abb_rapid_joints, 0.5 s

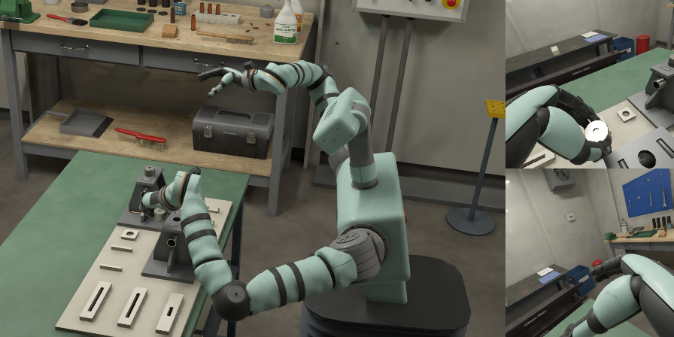R joints 125 92 -68 127 -158 109 -70, 530 -266 404, 85 33 -41, 40 -91 11, 81, tips 13 -10 103, 18 89 104, 3 90 105. L joints 80 49 -32 100 95 -93 92, 598 70 189, -4 -51 -86, -100 8 0, 23, tips 13 -18 104, 18 -54 105, 4 -54 105. Torso joints 162. Base. Camera 269 1644 1241, 5 -87 -49, -99 -9 6
T_ROB_R: MoveAbsJ [124.6,92.4,-67.6,126.7,-158.5,109.0,-69.8], vmax, fine, tool0;
T_ROB_R: g_MoveTo 80.6;
T_ROB_R: Set_thumb [12.6,-10.3,103.3];
T_ROB_R: Set_index [17.8,89.0,104.3];
T_ROB_R: Set_middle [3.4,89.6,105.3];
T_ROB_L: MoveAbsJ [79.7,48.7,-31.6,100.2,94.6,-93.3,92.3], vmax, fine, tool0;
T_ROB_L: g_MoveTo 23.5;
T_ROB_L: Set_thumb [13.1,-17.9,104.4];
T_ROB_L: Set_index [18.3,-54.1,104.8];
T_ROB_L: Set_middle [4.0,-53.9,105.2];
Set_torso [162.0];
Set_base [0.0,0.0,0.0];

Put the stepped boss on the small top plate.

T_ROB_L: MoveAbsJ [80.6,46.8,-36.0,108.5,91.3,-94.7,103.6], vmax, fine, tool0;
T_ROB_L: g_MoveTo 8.9;
T_ROB_L: Set_thumb [14.1,-33.6,100.5];
T_ROB_L: Set_index [17.6,-45.5,102.0];
T_ROB_L: Set_middle [4.2,-47.9,102.8];
Set_base [0.0,-0.1,0.0];
